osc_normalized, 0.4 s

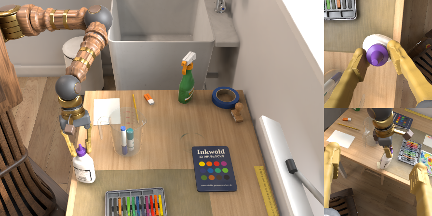R 377 -29 398, 37 79 -49, 87 -48 -11, 100. L 525 126 152, 30 -16 -94, -48 -88 0, 28. Camera 1199 -274 1062, -47 54 -69, 74 68 3

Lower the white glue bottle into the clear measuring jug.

[0.000, 0.000, 0.000, 0.000, 0.000, 0.000, -1.00, -0.016, 0.133, 0.432, 0.001, 0.000, 0.266, 0.53]
